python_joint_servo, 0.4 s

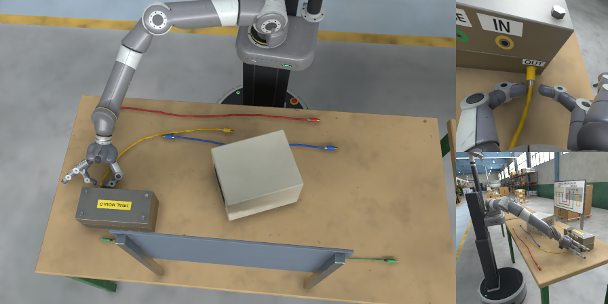R joints 74 79 42 68 7 19 -8, 686 -536 881, 75 -5 -66, 9 -98 17, 23, tips 0 -24 158, 30 123 158, 0 22 160, -30 123 158. Torso joints 848. Base. Camera 1115 98 2408, -39 -11 -91, -19 98 -3
arm.servo_j([1.298, 1.374, 0.738, 1.184, 0.126, 0.323, -0.135])
arm.gripper.move(0.023)
arm.move_thumb(0.000, -0.024, 0.158)
arm.move_index(0.030, 0.123, 0.158)
arm.move_middle(0.000, 0.022, 0.160)
arm.move_ring(-0.030, 0.123, 0.158)
torso.move(0.848)
base.move(0.000, 0.000, 0.000)

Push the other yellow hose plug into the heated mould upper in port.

arm.servo_j([1.307, 1.361, 0.740, 1.201, 0.128, 0.322, -0.134])
arm.gripper.move(0.022)
arm.move_index(0.030, 0.125, 0.156)
arm.move_middle(0.000, 0.021, 0.160)
arm.move_ring(-0.030, 0.125, 0.157)
